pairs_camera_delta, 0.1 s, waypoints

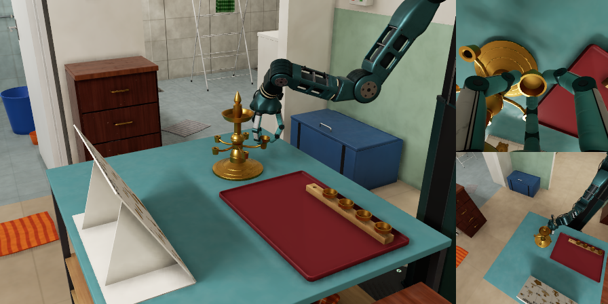R 115 -46 1501, -3 91 40, 45 38 -81, 34, tips 0 -26 152, 22 13 152, -21 12 152. Base. Camera 677, -1 -92 -40

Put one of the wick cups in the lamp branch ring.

position x=+0 y=+0 z=+0 rotation rx=-0.1 ry=-0.8 rz=+0.1 grip=+15 thumb thumb_x=+0 thumb_y=-10 thumb_z=+1 index index_x=+8 index_y=+4 index_z=+1 middle middle_x=-8 middle_y=+5 middle_z=+1 | base forward=+0 left=+0 turn_left=+0.0
